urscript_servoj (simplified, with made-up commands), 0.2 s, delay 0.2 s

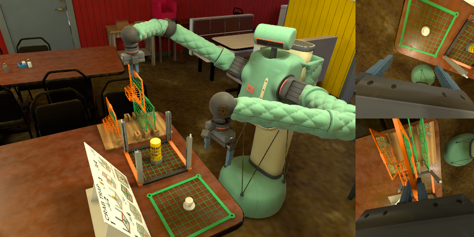R joints 126 41 -111 86 -63 97 -40, 828 -265 390, -3 0 -100, -99 15 3, 13. L joints 113 55 -100 95 -76 98 -140, 799 375 287, 0 0 -100, 0 -100 0, 110. Torso joints 501. Camera 1337 916 903, -47 -71 -53, -84 55 0
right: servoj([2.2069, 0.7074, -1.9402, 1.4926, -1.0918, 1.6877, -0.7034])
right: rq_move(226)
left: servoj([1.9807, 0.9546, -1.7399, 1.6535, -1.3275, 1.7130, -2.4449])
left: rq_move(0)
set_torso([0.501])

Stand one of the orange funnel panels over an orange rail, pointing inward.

right: servoj([2.2362, 0.6122, -1.9048, 1.5551, -1.0293, 1.6579, -0.5512])
right: rq_move(255)
